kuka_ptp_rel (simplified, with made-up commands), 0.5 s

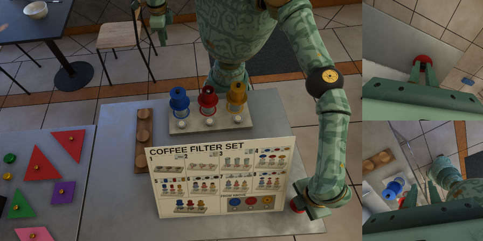R joints 104 14 -84 103 140 -118 -7, 388 0 266, 0 0 -100, -68 -73 0, 28. L joints 62 68 -72 31 120 -87 -37, 373 718 24, 0 0 -100, 39 92 0, 15. Torso joints 369. Base. Camera 717 643 838, -25 -46 -85, -80 59 -9

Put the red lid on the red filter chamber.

L: PTP_REL {A1 1.67, A2 4.41, A3 0.38, A4 7.85, A5 -0.14, A6 -3.02, A7 5.30}
L: GRIP(9.3)
